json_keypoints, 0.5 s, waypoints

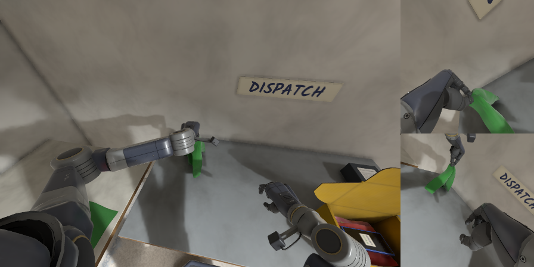R 378 -169 170, 31 9 -95, 88 37 32, 14, tips 14 27 124, 15 68 125, 6 43 74, -10 40 66, -21 39 60. L 591 121 220, 36 2 -93, -93 -6 -36, 0, tips 15 -38 125, 17 -52 126, 6 -45 63, -10 -43 56, -22 -42 51. Base. Head 10 42. Camera 115 15 687, 73 13 -67, 17 -98 0
{"right": {"points": [340.8, -179.4, 283.7, 363.0, -175.3, 164.6, 392.6, -162.9, 175.4], "thumb": [14.5, 26.6, 123.9], "index": [15.1, 67.7, 125.1], "middle": [6.2, 43.1, 74.2], "ring": [-9.6, 40.4, 65.8], "little": [-21.0, 39.4, 59.6]}, "left": {"points": [547.5, 118.2, 331.8, 581.9, 120.2, 216.4, 600.4, 121.4, 223.7], "thumb": [14.9, -37.5, 125.0], "index": [16.8, -52.3, 125.9], "middle": [6.1, -44.9, 62.8], "ring": [-10.5, -42.9, 55.8], "little": [-22.0, -42.0, 50.9]}, "base": [0.0, 0.0, 0.000], "head": [0.175, 0.735]}

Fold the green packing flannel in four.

{"right": {"points": [341.0, -179.6, 283.5, 363.3, -175.5, 164.5, 392.8, -163.1, 175.2], "thumb": [14.6, 26.5, 123.9], "index": [15.0, 67.4, 125.0], "middle": [6.6, 43.5, 73.8], "ring": [-9.6, 40.4, 65.3], "little": [-20.7, 39.4, 59.7]}, "left": {"points": [501.3, 105.6, 392.5, 552.6, 100.0, 283.7, 569.8, 98.1, 293.8], "thumb": [16.5, -53.3, 119.5], "index": [19.1, -37.7, 120.4], "middle": [6.1, -44.9, 62.7], "ring": [-10.7, -43.0, 55.8], "little": [-21.6, -42.0, 50.9]}, "base": [-0.1, -0.2, 0.000]}
